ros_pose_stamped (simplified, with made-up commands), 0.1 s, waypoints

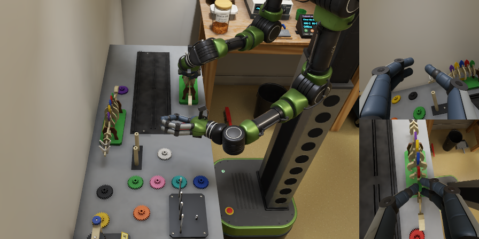R 410 -120 1011, -12 -49 -86, -99 4 12, 0, tips 0 -7 145, 12 10 146, -12 8 147. L 526 280 1127, 99 -5 12, -1 -94 -34, 22, tips 0 20 145, 12 -19 147, -12 -19 147. Base. Camera 546 1059 1945, -6 -69 -72, -100 4 5
right_pose: {position: {x: 0.4096, y: -0.1204, z: 1.0107}, orientation: {x: 0.678, y: -0.686, z: 0.137, w: 0.226}}
right_gripper: {position: 0.0000}
right_thumb: {thumb_x: 0.0000, thumb_y: -0.0072, thumb_z: 0.1452}
right_index: {index_x: 0.0115, index_y: 0.0096, index_z: 0.1464}
right_middle: {middle_x: -0.0115, middle_y: 0.0084, middle_z: 0.1467}
left_pose: {position: {x: 0.5257, y: 0.2803, z: 1.1273}, orientation: {x: -0.650, y: 0.132, z: -0.740, w: 0.110}}
left_gripper: {position: 0.0220}
left_thumb: {thumb_x: 0.0000, thumb_y: 0.0202, thumb_z: 0.1452}
left_index: {index_x: 0.0115, index_y: -0.0186, index_z: 0.1470}
left_middle: {middle_x: -0.0115, middle_y: -0.0192, middle_z: 0.1466}
base: {forward: 0.0000, left: 0.0000, turn_left: 0.000}

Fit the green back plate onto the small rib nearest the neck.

right_pose: {position: {x: 0.4099, y: -0.1204, z: 1.0065}, orientation: {x: 0.678, y: -0.686, z: 0.137, w: 0.226}}
right_gripper: {position: 0.0007}
right_thumb: {thumb_x: 0.0000, thumb_y: 0.0109, thumb_z: 0.1357}
right_index: {index_x: 0.0115, index_y: -0.0053, index_z: 0.1395}
right_middle: {middle_x: -0.0115, middle_y: -0.0065, middle_z: 0.1398}
left_pose: {position: {x: 0.5257, y: 0.2801, z: 1.1274}, orientation: {x: -0.650, y: 0.132, z: -0.740, w: 0.110}}
left_gripper: {position: 0.0218}
left_thumb: {thumb_x: 0.0000, thumb_y: 0.0203, thumb_z: 0.1452}
left_index: {index_x: 0.0115, index_y: -0.0185, index_z: 0.1471}
left_middle: {middle_x: -0.0115, middle_y: -0.0183, middle_z: 0.1468}
base: {forward: 0.0000, left: -0.0002, turn_left: 0.000}
